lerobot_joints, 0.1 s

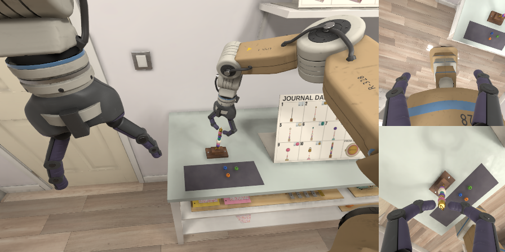R joints 108 29 -128 72 -66 23 -67, 477 -340 147, 0 0 -100, -94 -35 0, 21, tips 0 -19 130, 0 19 130. L joints 142 -4 -96 92 -77 51 -81, 284 23 383, 0 0 -100, 0 -100 0, 126, tips 0 75 146, 0 -74 147. Torso joints 553. Base. Camera 96 -35 608, 68 -29 -67, -40 -92 0
{"right_j1.pos": 108.4, "right_j2.pos": 28.6, "right_j3.pos": -128.0, "right_j4.pos": 72.3, "right_j5.pos": -66.3, "right_j6.pos": 22.9, "right_j7.pos": -67.0, "right_grip.pos": 17, "right_thumb_x.pos": 0.0, "right_thumb_y.pos": -19.2, "right_thumb_z.pos": 129.8, "right_index_x.pos": 0.0, "right_index_y.pos": 18.8, "right_index_z.pos": 130.2, "left_j1.pos": 142.1, "left_j2.pos": -4.0, "left_j3.pos": -95.6, "left_j4.pos": 91.8, "left_j5.pos": -77.3, "left_j6.pos": 50.9, "left_j7.pos": -80.9, "left_grip.pos": 100, "left_thumb_x.pos": 0.0, "left_thumb_y.pos": 74.6, "left_thumb_z.pos": 146.0, "left_index_x.pos": 0.0, "left_index_y.pos": -74.0, "left_index_z.pos": 146.6, "t1.pos": 552.5, "forward.pos": 0.0, "left.pos": 0.0, "turn_left.pos": 0.0}

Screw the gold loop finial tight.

{"right_j1.pos": 109.1, "right_j2.pos": 28.6, "right_j3.pos": -129.1, "right_j4.pos": 72.9, "right_j5.pos": -65.4, "right_j6.pos": 23.5, "right_j7.pos": -94.0, "right_grip.pos": 17, "right_thumb_x.pos": 0.0, "right_thumb_y.pos": -19.2, "right_thumb_z.pos": 129.8, "right_index_x.pos": 0.0, "right_index_y.pos": 18.9, "right_index_z.pos": 130.2, "left_j1.pos": 142.3, "left_j2.pos": -4.0, "left_j3.pos": -95.6, "left_j4.pos": 91.6, "left_j5.pos": -77.4, "left_j6.pos": 51.1, "left_j7.pos": -81.0, "left_grip.pos": 100, "left_thumb_x.pos": 0.0, "left_thumb_y.pos": 74.6, "left_thumb_z.pos": 146.0, "left_index_x.pos": 0.0, "left_index_y.pos": -74.0, "left_index_z.pos": 146.6, "t1.pos": 551.7, "forward.pos": 0.0, "left.pos": 0.0, "turn_left.pos": 0.0}
